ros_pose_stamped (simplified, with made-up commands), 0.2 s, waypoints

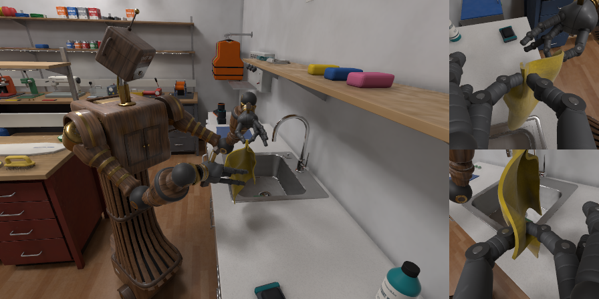R 601 79 1161, 1 95 -32, 100 -4 -8, 0, tips 0 -10 146, 23 78 145, 0 7 148, -23 84 143. L 605 202 1247, 47 -70 -54, -86 -51 -9, 1, tips 0 12 145, 23 -78 145, 0 -7 146, -23 -77 145. Camera 1066 -533 1609, -56 71 -43, 78 63 2
right_pose: {position: {x: 0.6011, y: 0.0788, z: 1.1611}, orientation: {x: -0.602, y: -0.545, z: -0.398, w: 0.427}}
right_gripper: {position: 0.0000}
right_thumb: {thumb_x: 0.0000, thumb_y: -0.0104, thumb_z: 0.1461}
right_index: {index_x: 0.0230, index_y: 0.0777, index_z: 0.1452}
right_middle: {middle_x: 0.0000, middle_y: 0.0072, middle_z: 0.1479}
right_ring: {ring_x: -0.0230, ring_y: 0.0839, ring_z: 0.1432}
left_pose: {position: {x: 0.6046, y: 0.2021, z: 1.2465}, orientation: {x: 0.752, y: -0.451, z: 0.435, w: 0.205}}
left_gripper: {position: 0.0011}
left_thumb: {thumb_x: 0.0000, thumb_y: 0.0116, thumb_z: 0.1447}
left_index: {index_x: 0.0230, index_y: -0.0777, index_z: 0.1454}
left_middle: {middle_x: 0.0000, middle_y: -0.0072, middle_z: 0.1462}
left_ring: {ring_x: -0.0230, ring_y: -0.0774, ring_z: 0.1453}

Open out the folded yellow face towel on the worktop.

right_pose: {position: {x: 0.5850, y: 0.0796, z: 1.1693}, orientation: {x: -0.613, y: -0.528, z: -0.395, w: 0.434}}
right_thumb: {thumb_x: 0.0000, thumb_y: 0.0057, thumb_z: 0.1387}
right_index: {index_x: 0.0230, index_y: 0.0780, index_z: 0.1452}
right_middle: {middle_x: 0.0000, middle_y: -0.0156, middle_z: 0.1359}
right_ring: {ring_x: -0.0230, ring_y: 0.0894, ring_z: 0.1394}
left_pose: {position: {x: 0.6127, y: 0.2141, z: 1.2267}, orientation: {x: 0.803, y: -0.369, z: 0.440, w: 0.161}}
left_gripper: {position: 0.0000}
left_thumb: {thumb_x: 0.0000, thumb_y: -0.0002, thumb_z: 0.1386}
left_index: {index_x: 0.0230, index_y: -0.0776, index_z: 0.1454}
left_middle: {middle_x: 0.0000, middle_y: 0.0115, middle_z: 0.1364}
